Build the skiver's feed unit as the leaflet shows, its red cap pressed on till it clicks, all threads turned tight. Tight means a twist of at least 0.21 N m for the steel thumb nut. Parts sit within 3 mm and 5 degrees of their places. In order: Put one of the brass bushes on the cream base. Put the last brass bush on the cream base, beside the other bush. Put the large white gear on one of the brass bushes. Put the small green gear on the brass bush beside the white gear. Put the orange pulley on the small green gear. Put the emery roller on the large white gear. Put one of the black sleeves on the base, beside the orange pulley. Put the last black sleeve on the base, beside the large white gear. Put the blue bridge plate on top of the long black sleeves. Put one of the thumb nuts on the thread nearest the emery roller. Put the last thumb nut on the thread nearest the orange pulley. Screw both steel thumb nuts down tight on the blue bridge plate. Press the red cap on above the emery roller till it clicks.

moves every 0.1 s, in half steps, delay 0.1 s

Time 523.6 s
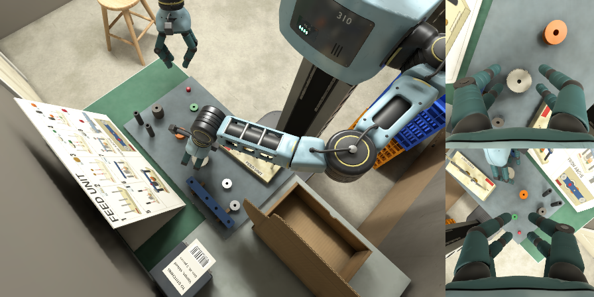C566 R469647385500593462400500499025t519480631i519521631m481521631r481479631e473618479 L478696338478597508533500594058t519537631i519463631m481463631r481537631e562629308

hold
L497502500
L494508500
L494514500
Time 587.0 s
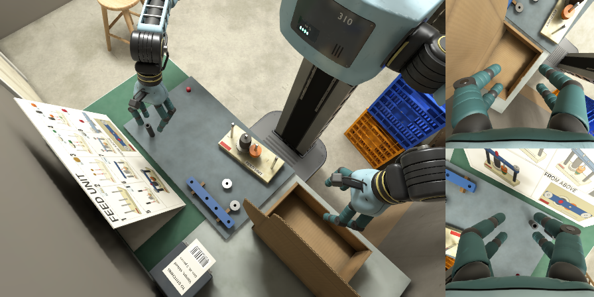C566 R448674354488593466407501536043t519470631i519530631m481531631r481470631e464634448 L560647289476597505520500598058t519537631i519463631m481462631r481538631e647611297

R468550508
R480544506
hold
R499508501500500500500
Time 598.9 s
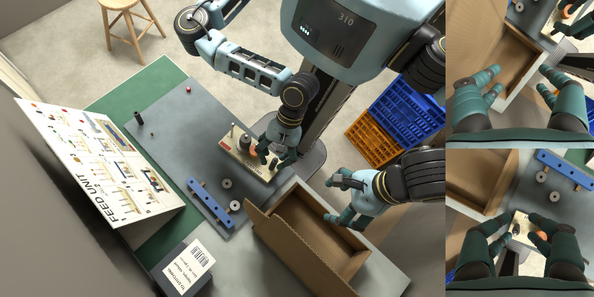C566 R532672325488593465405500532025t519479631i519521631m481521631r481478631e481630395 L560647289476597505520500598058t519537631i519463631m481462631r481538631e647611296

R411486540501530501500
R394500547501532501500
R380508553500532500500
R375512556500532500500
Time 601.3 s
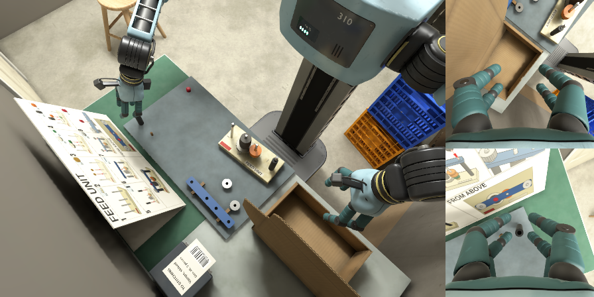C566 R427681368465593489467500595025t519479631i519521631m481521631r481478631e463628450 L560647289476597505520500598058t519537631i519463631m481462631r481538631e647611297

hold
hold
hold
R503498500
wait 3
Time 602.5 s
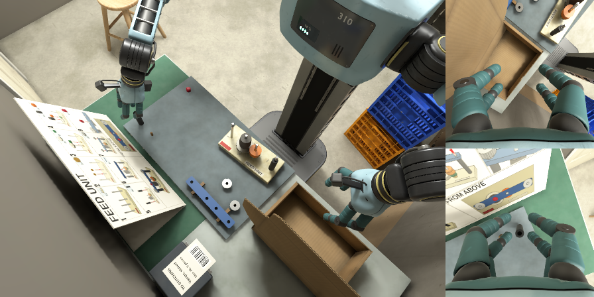C566 R428683368465593489467499595025t519479631i519521631m481521631r481478631e463628449 L560647289476597505520500598058t519537631i519463631m481462631r481538631e647611297

R503532500
R503530500
R503520500
hold
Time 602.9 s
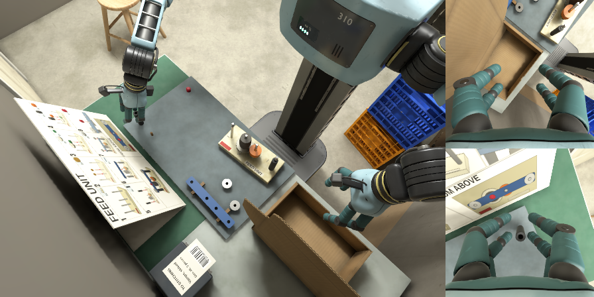C566 R428688368465593489467499595025t519479631i519521631m481521631r481478631e463630449 L560647289476597505520500598058t519537631i519463631m481462631r481538631e647611297

R501504501
hold
hold
hold
Rm500488500r500512500
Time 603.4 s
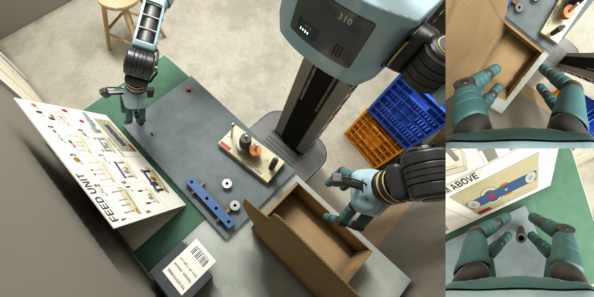C566 R428689367465593488467499595025t519479631i519521631m481521631r481478631e464631449 L560647289476597505520500598058t519537631i519463631m481462631r481538631e647611297

hold
hold
Rm500492499r500509499
Rm500487496r500513496
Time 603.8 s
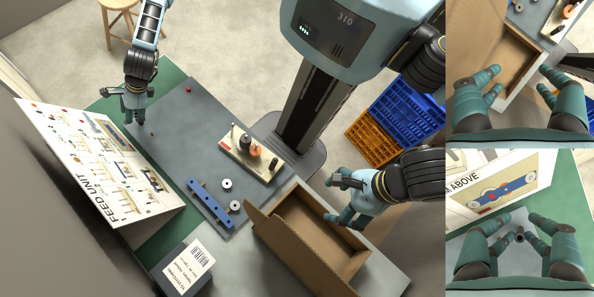C566 R428689368465593488467499595025t519479631i519521631m481515633r481485633e464631449 L560647289476597505520500598058t519537631i519463631m481462631r481538631e647611297

Rr500514496
Rr500513496
Rm500487496
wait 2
R501490501500502500500
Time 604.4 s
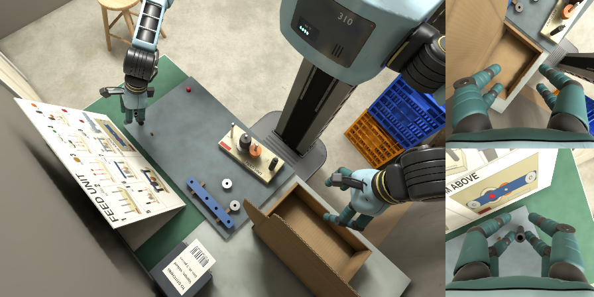C566 R428689368465593488467499595025t519479631i519521631m481515633r481486633e463631449 L560647289476597505520500598058t519537631i519463631m481462631r481538631e647611297

R501480501
R501466501
R501456501
R510442501
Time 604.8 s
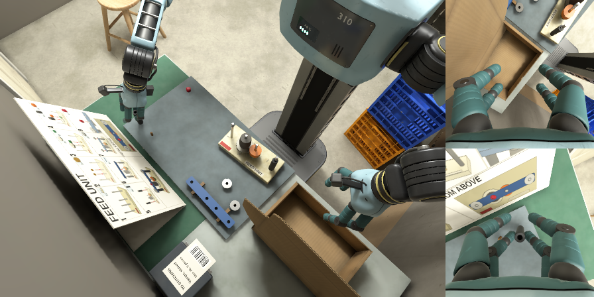C566 R428686368465593489468499595025t519479631i519521631m481515633r481486633e463630449 L560647289476597505520500598058t519537631i519463631m481462631r481538631e647611297

R524434498
R552438491499506499500
R582448485500512500500
R605460480500518500500
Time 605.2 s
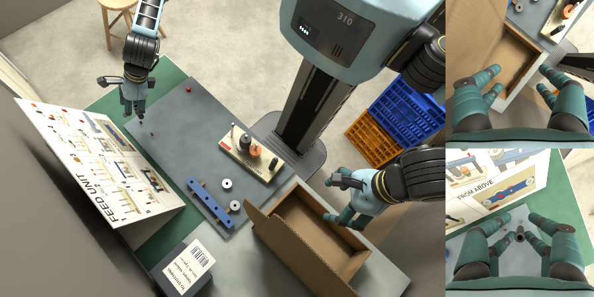C566 R433676367465593489469500595025t519479631i519521631m481515633r481486633e463627449 L560647289476597505520500598058t519537631i519463631m481462631r481538631e647611297

R621464478500520500500
R628464476500520500500
R632466475500518500500
R632466475501518499500e499494431
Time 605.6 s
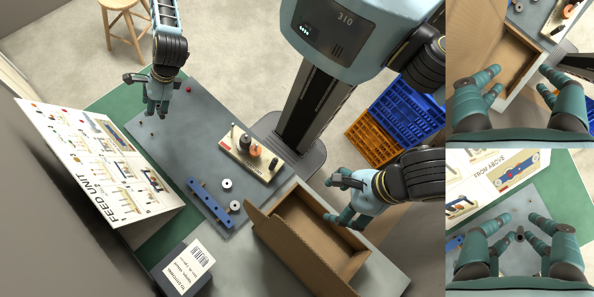C566 R452670363464593492480500598025t519479631i519521631m481515633r481486633e462627444 L560647289476597505520500598058t519537631i519463631m481462631r481538631e647611297

R632466475500518497500e500478424
R632466475500520497500e501456416
R632466478501520499500e508440406
R632466478501520499500e513424403
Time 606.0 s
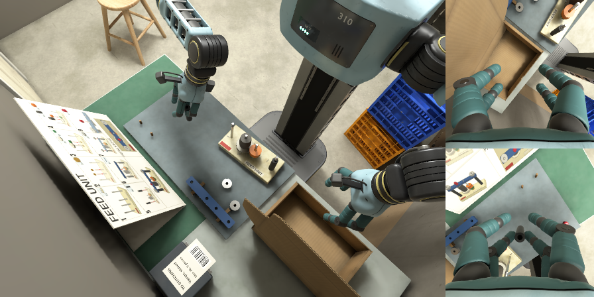C566 R473664359463593496490501599025t519479631i519521631m481515633r481486633e462624432 L560647289476597505520500598058t519537631i519463631m481462631r481538631e647611297

R631464476501518499500e524414400 Le500500500
R629466478501518499500e536408400
R622470480501518499500e544404408
R601488485500516500500e545424422
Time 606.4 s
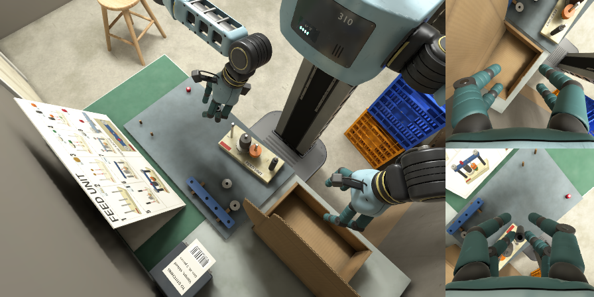C566 R497658355463593500501500600025t519479631i519521631m481515633r481486633e468607413 L560647289476597505520500598058t519537631i519463631m481462631r481538631e647611297

R575504490500512500500e539444443
R545512495e524468468
R520508499500504497500
hold
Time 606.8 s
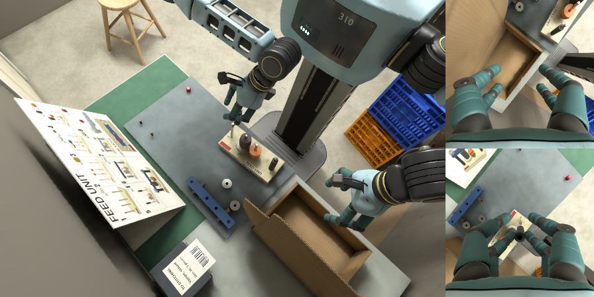C566 R506659353462593503506500600025t519479631i519521631m481515633r481486633e472601406 L560647289476597505520500598058t519537631i519463631m481462631r481538631e647611297

hold
hold
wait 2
R490500505
R482500505
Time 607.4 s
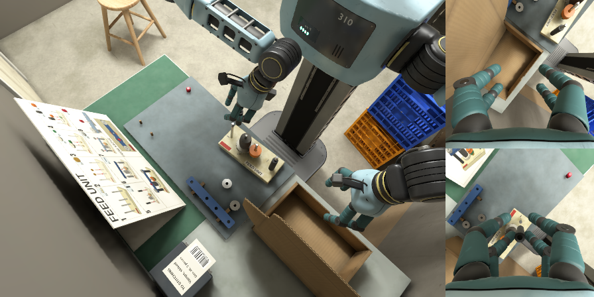C566 R507659353463593503507500600025t519479631i519521631m481515633r481486633e473600405 L560647289476597505520500598058t519537631i519463631m481462631r481538631e647612297

R478502507
R480502506
R487504505
R494504503
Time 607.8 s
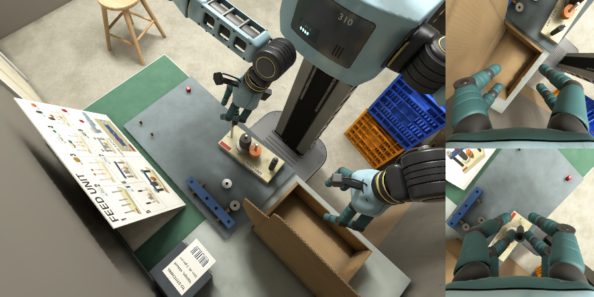C566 R504659353464593503507500600025t519479631i519521631m481515633r481486633e472600407 L560647289476597505520500598058t519537631i519463631m481462631r481538631e647612296

R497508503
R500510503
R500512503
R500512503
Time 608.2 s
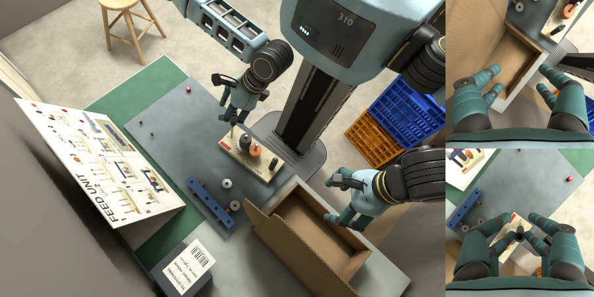C566 R503661354463593503507500600025t519479631i519521631m481515633r481486633e471601408 L560647289476597505520500598058t519537631i519463631m481462631r481538631e647612297

R500510503
hold
hold
hold
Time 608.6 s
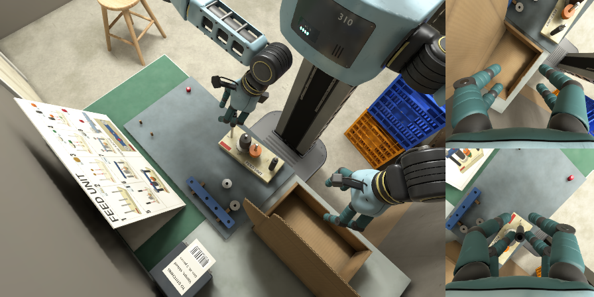C566 R503662354463593503507500600025t519479631i519521631m481515633r481486633e471602407 L560647289476597505520500598058t519537631i519463631m481462631r481538631e647612297

hold
hold
hold
R499498504
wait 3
R500512503
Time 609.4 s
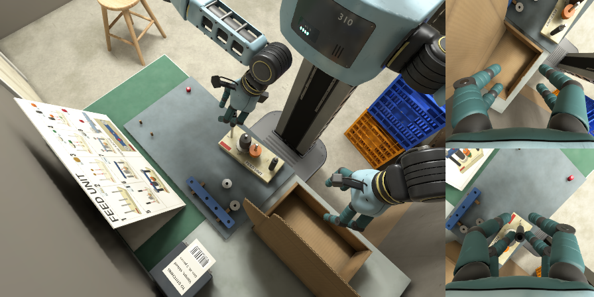C566 R503662354464593503507500600025t519479631i519521631m481515633r481486633e471602408 L560647289476597505520500598058t519537631i519463631m481462631r481538631e647612297

R500526503
R502542504
R500550506
R500556506
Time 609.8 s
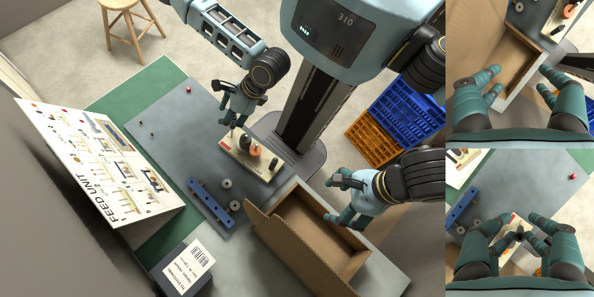C566 R503668354463593503507500600025t519479631i519521631m481515633r481486633e471604407 L560647289476597505520500598058t519537631i519463631m481462631r481538631e647612297

R502560504
R502560504
R500558503
R500552503
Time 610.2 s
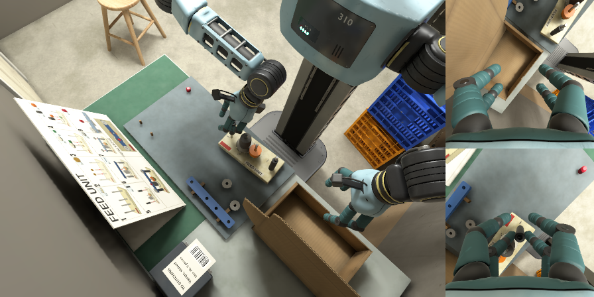C566 R503677354463593503507499600025t519479631i519521631m481515633r481486633e471608406 L560647289476597505520500598058t519537631i519463631m481462631r481538631e647612297

R500544503
R500528503
hold
hold
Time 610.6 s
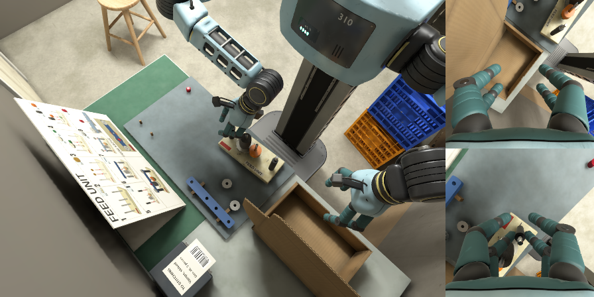C566 R503684354463593503507500600025t519479631i519521631m481515633r481486633e471612405 L560647289476597505520500598058t519537631i519463631m481462631r481538631e647612297

hold
Rm500506500r500493500
R500500503m500510500r500488500
Rm500513500r500485499
Rm500507499r500491499
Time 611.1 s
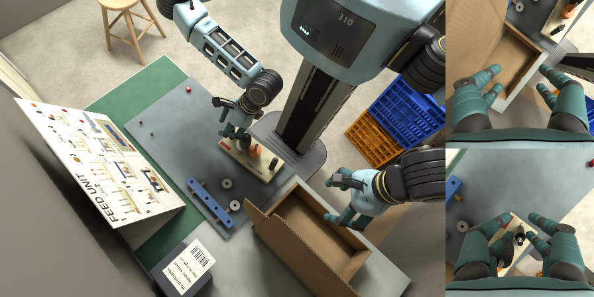C566 R503684354464593503507500600025t519479631i519521631m481520633r481479633e471612405 L560647289476597505520500598058t519537631i519463631m481462631r481538631e647612297

Rm500500499r500500499
Rm500496498r500505499
hold
hold
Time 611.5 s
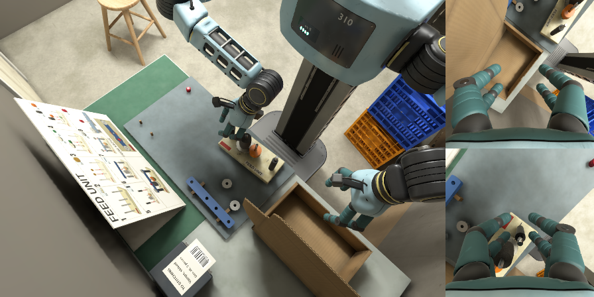C566 R503684354464593503507500600025t519479631i519521631m481522632r481477632e471612405 L560647289476597505520500598058t519537631i519463631m481462631r481538631e647612297

Rr500502499
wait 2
R497468506 L475504521500474497500t500489500i500511500m500512500r500488500
R493440510500498500500 L449510540500448494500t500488498i500518497m500518497r500482497
R485420519500492500500 L424514558500424492500t500497500i500504500m500504500r500496500
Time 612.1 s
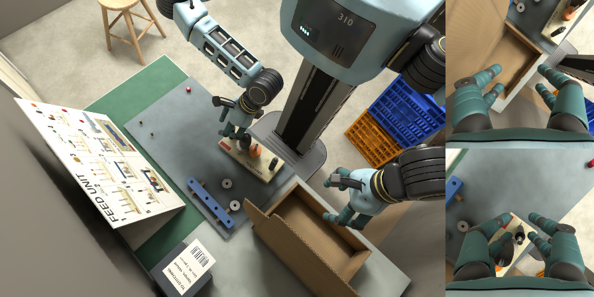C566 R503682354463593503507500600025t519479631i519521631m481521631r481479631e471612405 L558647290476597504514500599049t519532631i519467631m481467631r481533631e646612296

R476424526500482500500 L414516567500414492500t500497500i500504500m500504500r500496500e394486456
R467436535500460500500 L409516569501408493500t500483496i500522493m500522493r500477493e375480461
R462446541499436501500 L409516569501406493500t500497500i500501500m500502500r500498500
R454448550499418501500 L411516567503406494500t500487496i500519494m500519494r500481494
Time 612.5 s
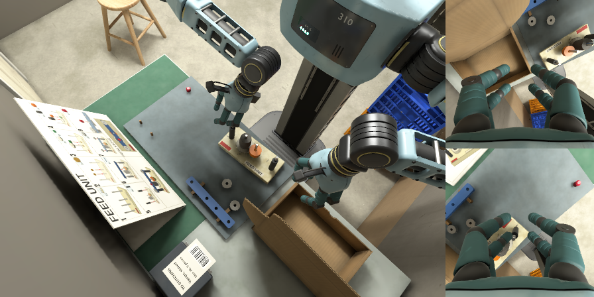C566 R499670358464593497493500600025t519479631i519521631m481521631r481479631e468605412 L544650300483598494467500594021t519520629i519482629m481482629r481518629e630610289

R446446559499410501500 L412516569505406494500t500507502i500490503m500490503r500511503
R439444566501408501500 L412516566505406494500
R435444568501406501500 L413516561507406495500
R433442569501406501500 L417516549506406497500
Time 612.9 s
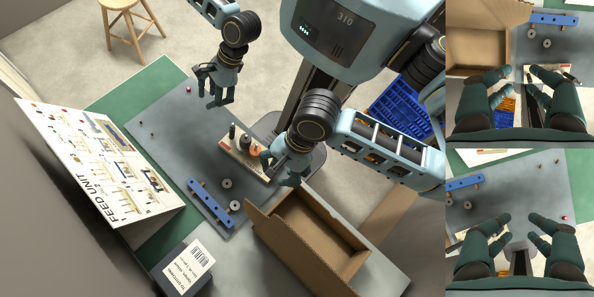C566 R490661366469593480446500584025t519479631i519521631m481521631r481479631e462602435 L530653310492599490423500564029t519524631i519478630m481478630r481522631e607607286

R432442568499406501500 L421516536507408498500e398492525
R433442566499406501500 L419516520507410498500t500501500e408494529
R435442565499406501500 L413516506507412501500e412498533
R439448558499410501500 L409518489509412502500e419506534
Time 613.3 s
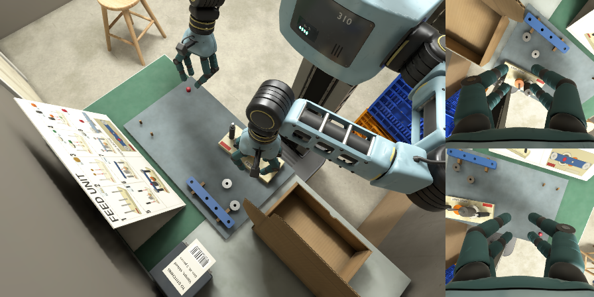C566 R479652377484593466411501545025t519479631i519521631m481521631r481479631e466605466 L516656316499600491402501518035t519526631i519475631m481475631r481526631e589606290

R447456549499420501500 L405520473509410502500e425512537
R460480537500440503500 L409524460507408504500e434516537
R474500525500462503500 L416528455507408504500
R489510515 L429538456507414507500
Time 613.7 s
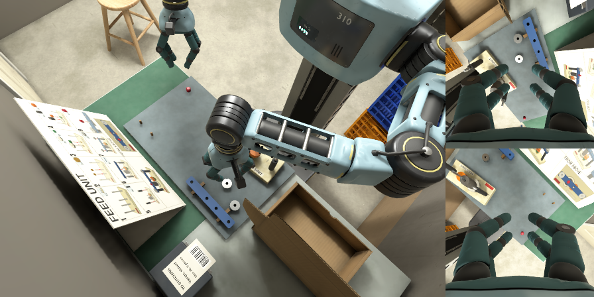C566 R470646385499593462400500504025t519479631i519521631m481521631r481479631e473609480 L500659312502600496406501467035t519526631i519475631m481475631r481526631e575607296

L440548461505426507500
R503502503 L456562468503450506500
L468570476
L481578485500490503500
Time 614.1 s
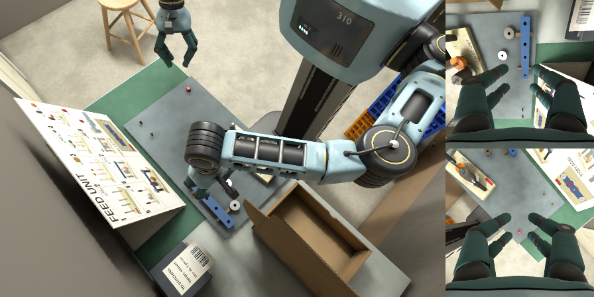C566 R469647386500593462400500499025t519479631i519521631m481521631r481479631e475610482 L490668306501600500425501434035t519526631i519475631m481475631r481526631e567612301

L491582489
R503498500 L498586493
L503586497
L503584500
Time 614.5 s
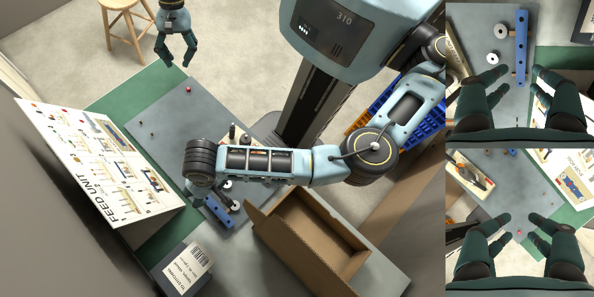C566 R469647386500593462400500499025t519479631i519521631m481521631r481479631e475610482 L488681305501600500427501432035t519526631i519475631m481475631r481526631e564618304

L503578500
L503556500
hold
hold
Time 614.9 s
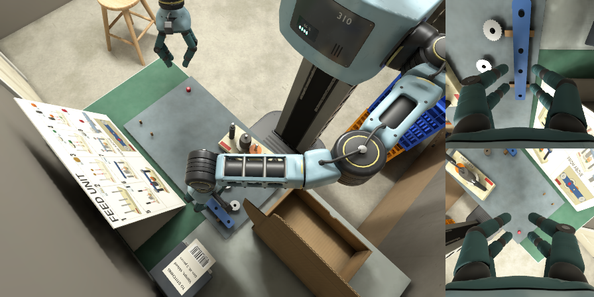C566 R469647386500593462400500499025t519479631i519521631m481521631r481479631e475610482 L488693304500600500427500432035t519526631i519475631m481475631r481526631e563624305

hold
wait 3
R504498498 L504498498
R506498497
hold
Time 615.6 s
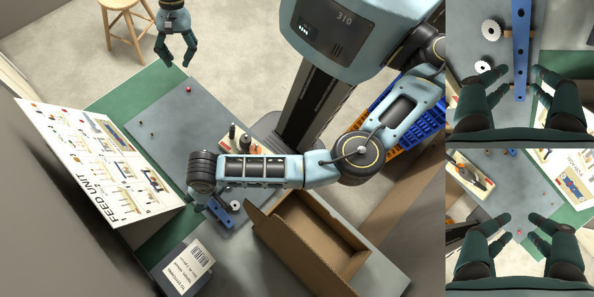C566 R469647386500593462400500499025t519479631i519521631m481521631r481479631e475610482 L488694304500600500427500432035t519526631i519475631m481475631r481526631e563625305

L506500500
hold
hold
hold
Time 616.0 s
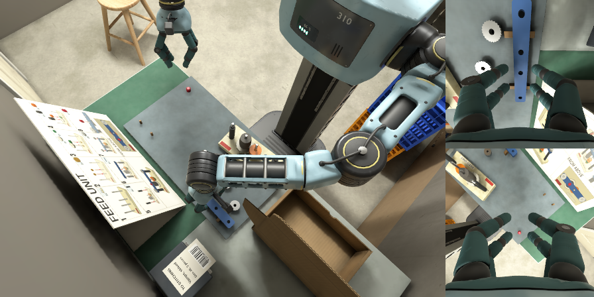C566 R469647386500593462400500499025t519479631i519521631m481521631r481479631e474610482 L488694304500600500426500432035t519526631i519475631m481475631r481526631e564625305

L503502497
L503508497
L503518497
L504526498
L503530500
